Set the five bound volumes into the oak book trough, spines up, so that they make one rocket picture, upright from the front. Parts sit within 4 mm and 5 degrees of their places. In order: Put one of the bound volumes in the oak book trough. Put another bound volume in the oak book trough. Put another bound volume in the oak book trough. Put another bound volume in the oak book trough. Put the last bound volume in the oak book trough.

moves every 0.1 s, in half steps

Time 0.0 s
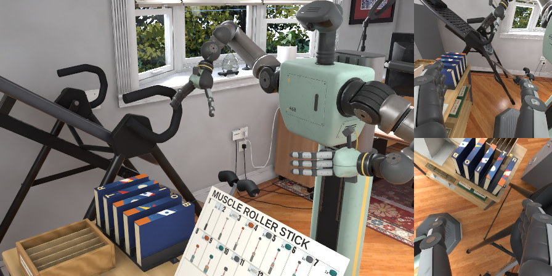C519 R487596611472583452406485530126t500425645i523574647m500574647r477574647e525536719 L573605511430516569571505570126t500576645i523426647m500426647r477426647e689612502

R501498503 L502498501
R501496503 L501496503
R502490501e500490500 L501490503e500490500
R502480501e498480499 L501480503e500480500
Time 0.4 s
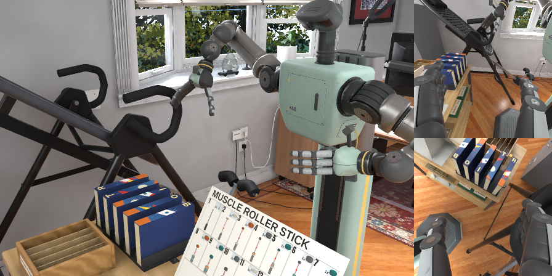C519 R487594611472583452406485530126t500425645i523574647m500574647r477574647e526535719 L573604511430516569571505570126t500576645i523426647m500426647r477426647e689612501

R502470501e498470499 L502470501e500468500
R501462503e500462500 L502462501e500462500
R501454503e502456501 L502454501e498458499
R501448503e503454499 L503446503e498458499
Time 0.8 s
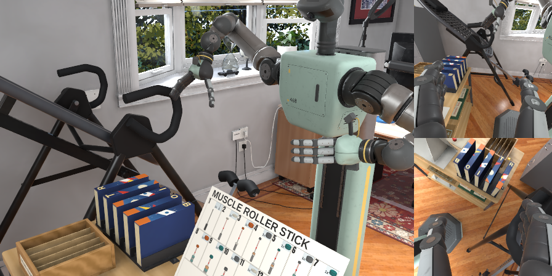C519 R487586611472583452406485530126t500425645i523574647m500574647r477574647e526527718 L573595511430516569571505570126t500576645i523426647m500426647r477426647e689604501

R502450501e503454499 L503448503e498458499
R502454501e500456500 L501454503e498458499
R501456503e500458500 L500456500e498458499
R501456503e500458500 L502456501e498458499
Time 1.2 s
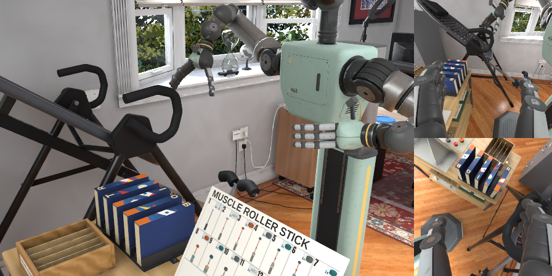C519 R487575611472583452406485530126t500425645i523574647m500574647r477574647e526518718 L573585511430516569571505570126t500576645i523426647m500426647r477426647e689595501

R502456501e500456500 L501456503e500458500
R504458502e500458500 L501458503e500458500
R503458503e500460500 L502458501e500458500
R501458503e500458500 L502458501e500458500
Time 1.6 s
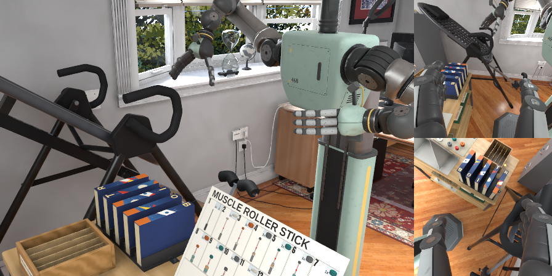C519 R487566611472583452406485530126t500425645i523574647m500574647r477574647e526509718 L573576511430516569571505570126t500576645i523426647m500426647r477426647e689586501

R501458503e500458500 L501458503e500458500
R502458501e498458499 L501458503e500456500
R502456501e498458499 L503456503e500456500
R501456503e500458500 L504456502e500458500
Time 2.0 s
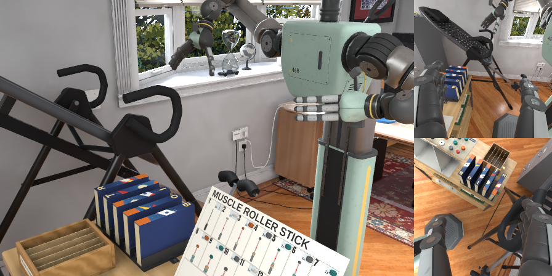C519 R487557611472583452406485530126t500425645i523574647m500574647r477574647e526500718 L573567512430516570571505570126t500576645i523426647m500426647r477426647e689577501

R501458503e500458500 L502458501e500458500
R503460503e500458500 L502458501e500458500
R504458502e500458500 L501456503e498458499
R502456501e500458500 L501458503e500458500
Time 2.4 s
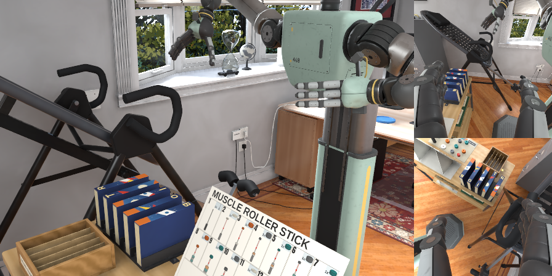C519 R487548611472583452406485530126t500425645i523574647m500574647r477574647e526491719 L573557511430516570571505570126t500576645i523426647m500426647r477426647e689568501

R501456503e500458500 L501458503e500458500
R501460503e500458500 L502458501e500458500
R501458503e500458500 L502456501e500458500
R502458501e498458499 L501458503e500458500
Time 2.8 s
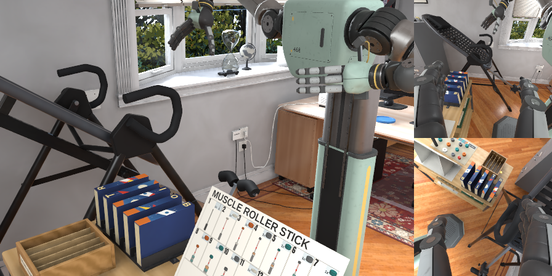C519 R487539611472583452406485530126t500425645i523574647m500574647r477574647e526481718 L573549511430516569571505570126t500576645i523426647m500426647r477426647e689559501

R502460501e498460499 L503462503e500458500
R503468503e497464501 L503468503e502460501
R503476503e497472501 L502476501e502466501
R501488503e498484499 L501486503e500482500
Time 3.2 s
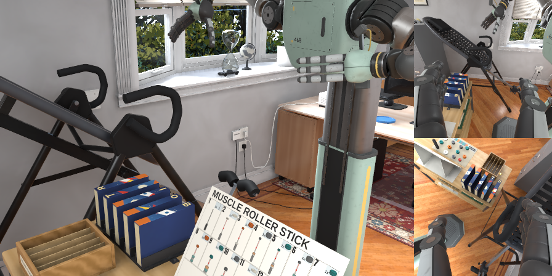C519 R487533611472583452406485530126t500425645i523574647m500574647r477574647e526474719 L573543511430516570571505570126t500576645i523426647m500426647r477426647e689550501

hold
R502496501
L502498501
hold
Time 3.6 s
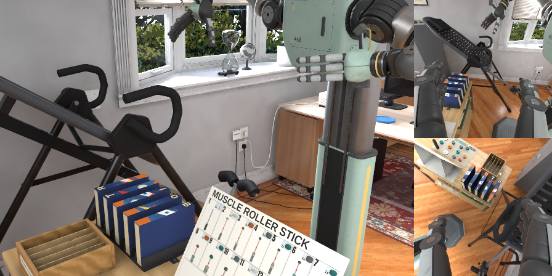C519 R487533611472583452406485530126t500425645i523574647m500574647r477574647e526473718 L573543511430516570571505570126t500576645i523426647m500426647r477426647e689550501

hold
B502500502
B511502509
B523505520
B535508530
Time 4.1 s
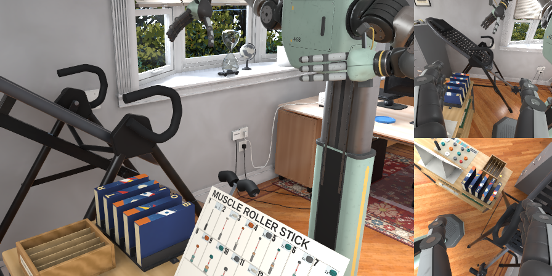C519 R485533606473583451405485527126t500425645i523574647m500574647r477574647e519473713 L574542509428516567569506572126t500576645i523426647m500426647r477426647e689550500

B544510538
B552511544
B555512547
B555513547
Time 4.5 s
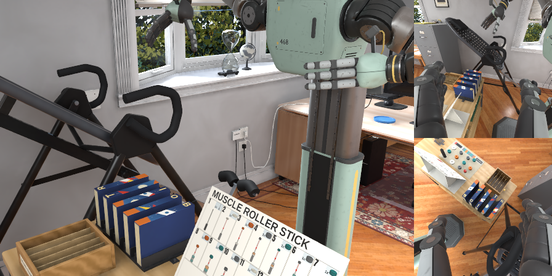C519 R470533572480583448402485515126t500425645i523574647m500574647r477574647e492473685 L570543487420516558559505580126t500576645i523426647m500426647r477426647e687550496

B551512544
B544510538
B535508531
B524505521
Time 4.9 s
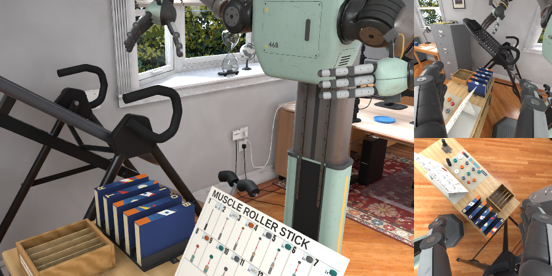C519 R462533541486583446401485503126t500425645i523574647m500574647r477574647e471473656 L571543468414516548549505587126t500576645i523426647m500426647r477426647e686550491

B511502510
hold
hold
hold
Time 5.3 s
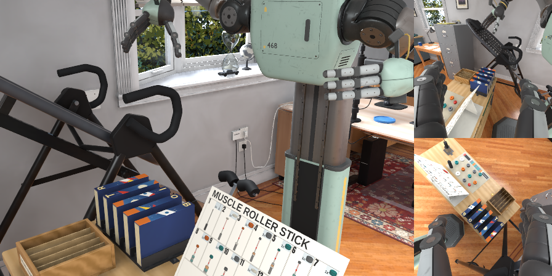C519 R462533538487583446401485502126t500425645i523574647m500574647r477574647e468474652 L572542467413515547548506588126t500576645i523426647m500426647r477426647e686550491

hold
hold
hold
hold
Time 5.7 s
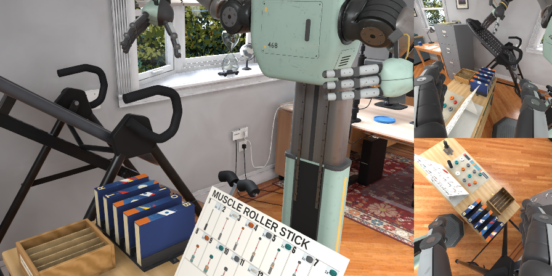C519 R461533537487583446401485502126t500425645i523574647m500574647r477574647e468473652 L571543466413516547548505588126t500576645i523426647m500426647r477426647e686550490

hold
hold
L502498504
Ri500504499r500504499
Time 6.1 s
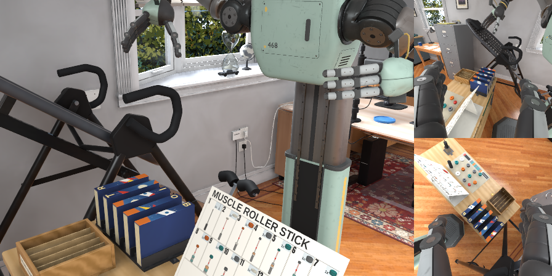C519 R462533538487583446401485502126t500425645i523574647m500574647r477574647e468473652 L572542467413516547548505588126t500576645i523426647m500426647r477426647e686550490

Ri500512494r500512494
Ri500518490r500518490
Ri500517490r500517490
Ri500514491r500514491
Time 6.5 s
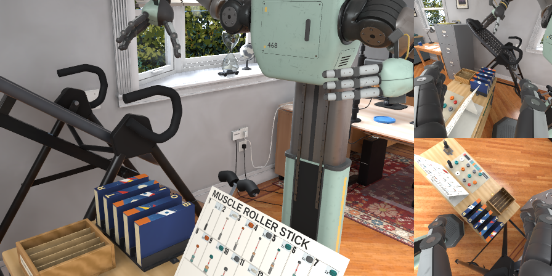C519 R461533537487583446401485502126t500425645i523590638m500574647r477590638e468473652 L572543466413516547548505588126t500576645i523426647m500426647r477426647e686550490

Ri500511492r500511492
Ri500509493r500509493
hold
Rt500501500m500499500
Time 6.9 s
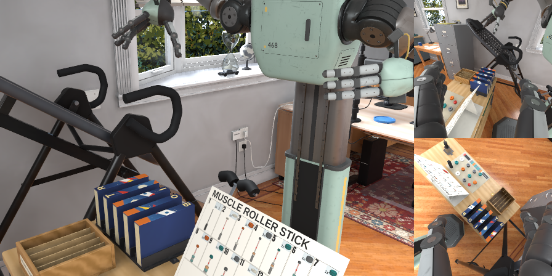C519 R462533538487583446401485502126t500424645i523602629m500574647r477602629e468473652 L572543467413516547548505588126t500576645i523426647m500426647r477426647e686550490

R500502503t500505500m500496500
R500506503t500508500m500492500
Rt500510500m500491500
Rt500510500m500490500
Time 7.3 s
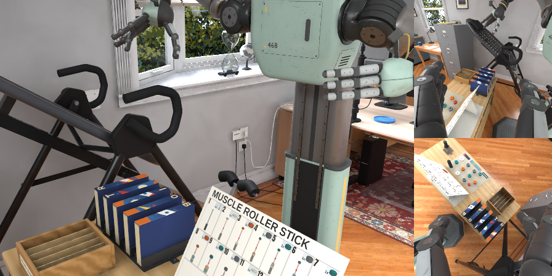C519 R461534538487583446401485502116t500432645i523603629m500566647r477603629e467473652 L572543467413516547548505588126t500576645i523426647m500426647r477426647e686550490

R500500503t500509500m500490500
Rt500507499m500489499
Rt500506499m500489499
Rt500506500m500489500
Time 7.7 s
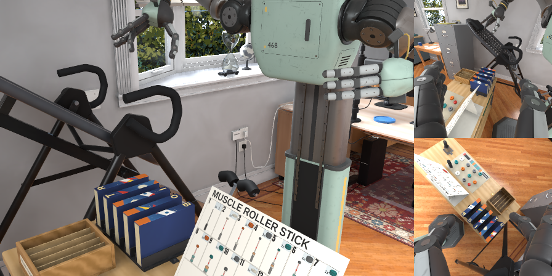C519 R461534538487583446401485502094t500441645i523603629m500552646r477603629e467474652 L572543467413516547548505588126t500576645i523426647m500426647r477426647e686550490

R502498504t500507500m500490500
R502496504t500508500m500489500
R502496504t500509500m500489500
Rt500509500m500488500
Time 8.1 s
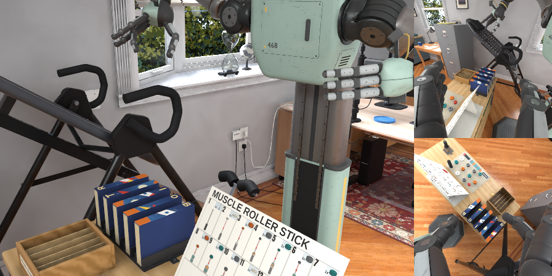C519 R461534538487583446401485502074t500449645i523603629m500540646r477603629e467474652 L572543467413516547548505588126t500576645i523426647m500426647r477426647e686550490

Rt500509500m500489500
Rt500509500m500495500
Rt500508500m500495500
Rt500509500
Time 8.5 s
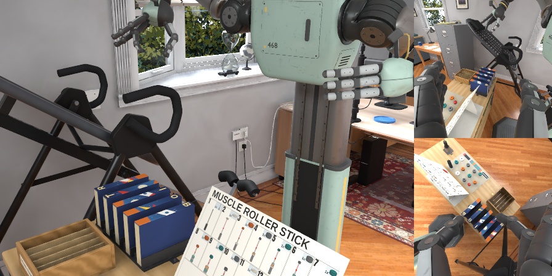C519 R461534538487583446401485502055t500458645i523603629m500531647r477603629e467474652 L572543467413516547548505588126t500576645i523426647m500426647r477426647e686550490

Rt500510500m500498500
Rt500503499m500495499
Rt500513497i500497502m500479494r500497502
R499500504500504497500t500502500i500499500m500501500r500499500
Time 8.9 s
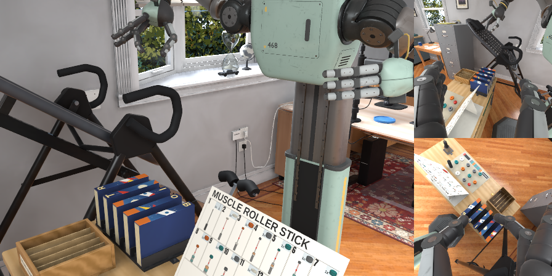C519 R461534538487583446401485502039t500467645i523602630m500523645r477602630e467474652 L572543467413516547548505588126t500576645i523426647m500426647r477426647e686550490

R492500506498508493500t500502500m500502501
R485502508497514492500t500500501i500502498m500511503r500502498
R480502511495520488500i500501499r500501499e501512511
R477506514494524482500e502514513
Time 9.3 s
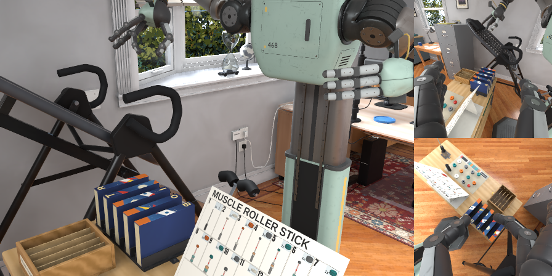C519 R458534539487583445401492512040t500469645i523602629m500527647r477602629e467476654 L572543466413516547548505588126t500576645i523426647m500426647r477426647e686550490

R474508515494530476500e498522514
R469510518494536474500e497526516
R465514520492540469500e497532516
R462520520490542465500i500500501r500500501e496538517
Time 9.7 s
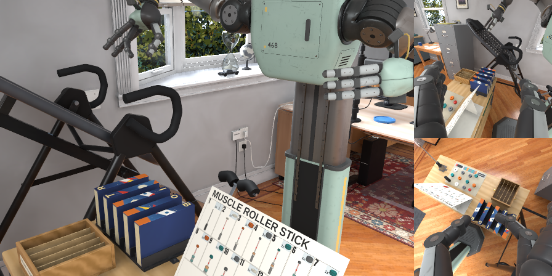C519 R452537542489582444408513536041t500470645i523602629m500528647r477602629e467482657 L572543467413516547548505588126t500576645i523426647m500426647r477426647e686550490

R462526520491546461500e494542516
R463530521493550459500i500500501r500500501e493544515
R466538521492552454500e492550512
R467544519493552449500e491552511
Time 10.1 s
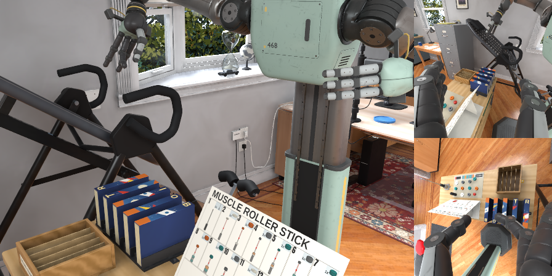C519 R443544546495581442436542564041t500470645i523602630m500528647r477602630e465493661 L572542467413516547548505588126t500576645i523426647m500426647r477426647e686550490

R470554516496554446500i500501499r500501499e489552504
R477562512499556443500i500502498r500502498e486558501
R485568508500556442500e485564495
R493574502504554440500e482564487
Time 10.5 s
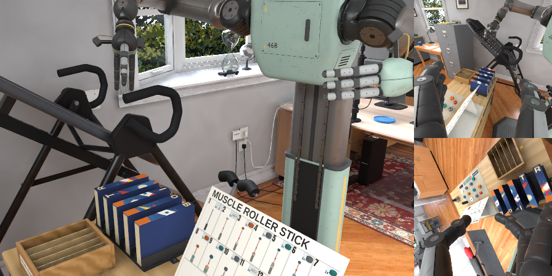C519 R438557548505580440489561579041t500470645i523601631m500528647r477601631e462505661 L572543467413516547548505588126t500576645i523426647m500426647r477426647e686550490

R500580497507552437500
R508588491511552435500i500503497r500503497e478566476
R516586485515550437500e475566468
R524588478520548438500e474562459
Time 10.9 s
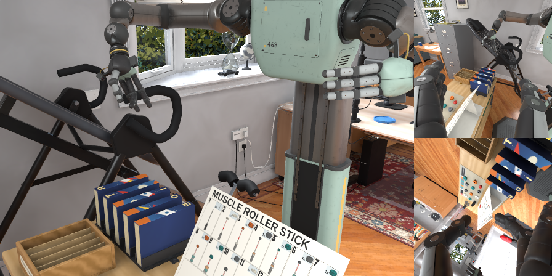C519 R439576546521578440547546576041t500470645i523601631m500528647r477601631e458519656 L572543467413516547548505588126t500576645i523426647m500426647r477426647e686549490

R531586476525546440500e474552454
R539590476531544442500e473550445
R542586476536540446500e476542442
R547586477539538449500e474536435
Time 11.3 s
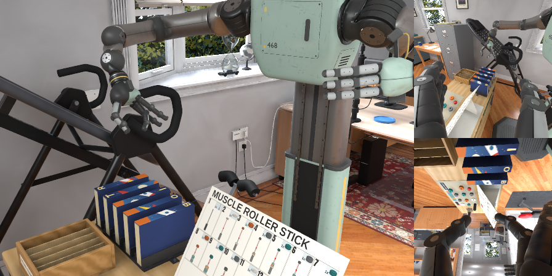C519 R447595540537577448580502560041t500470645i523601631m500528647r477601631e452529645 L572542467413516547548505588126t500576645i523426647m500426647r477426647e686550490

R544580480542538454500e475528434
R543574484547536461500e478522431
R540570490550534467500e478516425
R532564496551532475500e481506428
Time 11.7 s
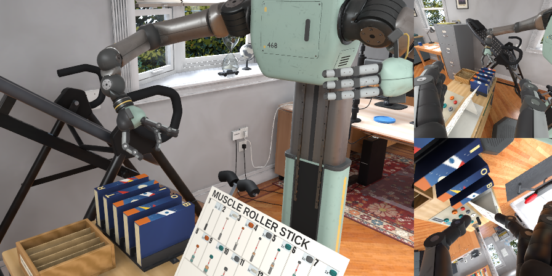C519 R456612537550578463586459530041t500470645i523601631m500528647r477601631e447534630 L572543467413516547548505588126t500576645i523426647m500426647r477426647e686550490

R524558502551532481500e482500429
R515552507551532486500e485492432
R507548514552532492500e485486429
R496540517551530499500e489484433
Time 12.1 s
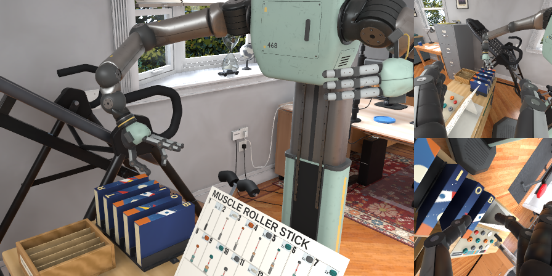C519 R459624538553583482583445490041t500470645i523601631m500528647r477601631e444533616 L572543467413516547548505588126t500576645i523426647m500426647r477426647e686550490

R487532521547528504500e493484438
R480526523546530508500e494480439
R472518523543528511500e497476442
R465512525538526514500e496476446
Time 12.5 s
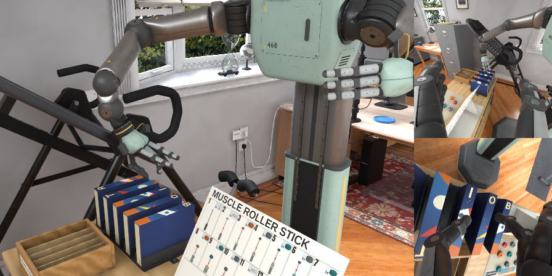C519 R455631543548588500578457455041t500470645i523601631m500528647r477601631e442529603 L572543467413516547548505588126t500576645i523426647m500426647r477426647e686550490

R461506524535526517500e498476451
R459502523531524516500e503474457
R460498521527522518500e503474463
R460494521524520518500e502476464
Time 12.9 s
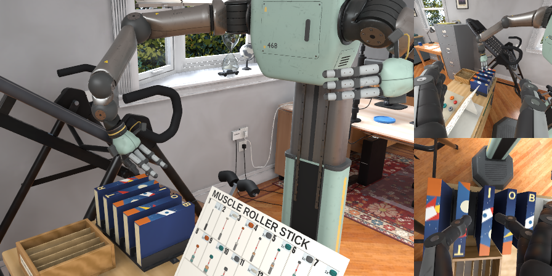C519 R446632548538591514571480433041t500470645i523601631m500528647r477601631e442523595 L572543466413516547548505588126t500576645i523426647m500426647r477426647e686550490

R464492517518516516500e501480469
R468492515515514513500e504482474
R475492513512512510500e503486479
R481492510509508508500
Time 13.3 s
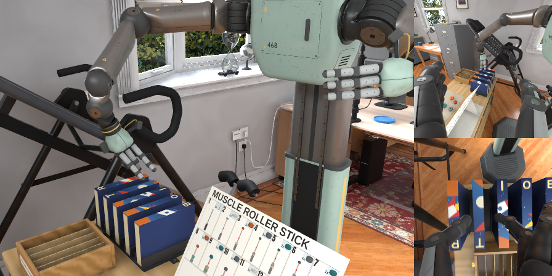C519 R439630551531593521564495424041t500470645i523601631m500528647r477601631e442519590 L572543466413516547548505588126t500576645i523426647m500426647r477426647e686550491

R489494506506504505500
R496496505502502504500
hold
hold
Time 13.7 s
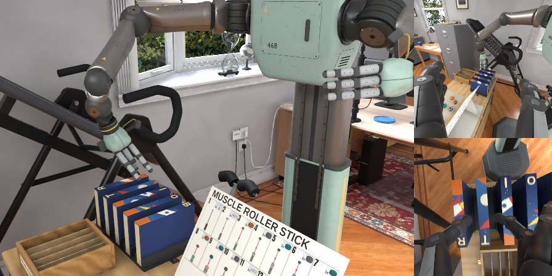C519 R437630551529593522563499422041t500470645i523601631m500528647r477601631e442518590 L572543466413516547548505588126t500576645i523426647m500426647r477426647e686550491

hold
R500510503
R500522503503500500500
R502534504
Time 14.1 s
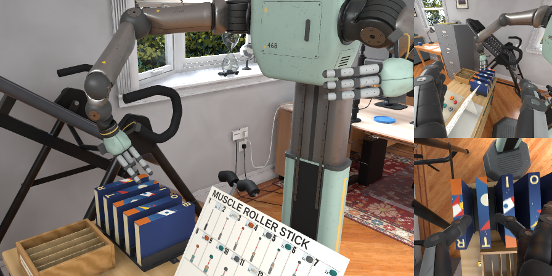C519 R437633552529593524563500422041t500470645i523601631m500528647r477601631e443520588 L572543467413516547548505588126t500576645i523426647m500426647r477426647e686550490

R502542504
R502546504
R500546503
R502548501
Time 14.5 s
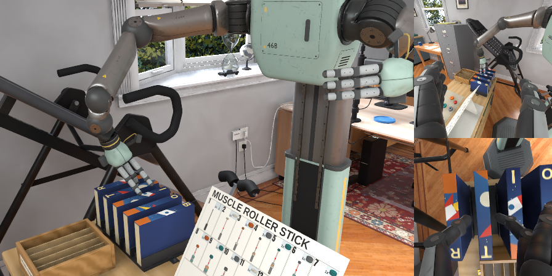C519 R437643552530593524563500422041t500470645i523601631m500528647r477601631e444526585 L572543467413516547548505588126t500576645i523426647m500426647r477426647e686550490

R502546501t500502500i500502498m500498500r500502498
R500536503t500505500m500494500
R500524503t500508500m500491500
R500512503t500511500m500493500
